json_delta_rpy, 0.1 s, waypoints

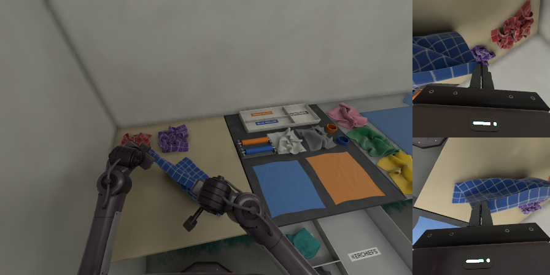R 367 -1 986, 36 8 -93, 51 82 26, 2. L 553 244 985, 64 2 -77, 45 80 40, 2. Base. Head 0 49. Camera 132 1 1565, 66 0 -75, 0 -100 0

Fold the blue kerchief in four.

{"right": {"position": {"x": -15.2, "y": 33.4, "z": 49.7}, "rotation": {"roll": 0.5, "pitch": -6.7, "yaw": 2.8}, "grip": 0.03}, "left": {"position": {"x": -18.8, "y": 41.0, "z": 48.2}, "rotation": {"roll": 0.3, "pitch": -5.4, "yaw": 1.1}, "grip": 0.03}, "base": {"forward": -0.1, "left": 0.3, "turn_left": 0.0}, "head": {"pan": -0.4, "tilt": 0.0}}
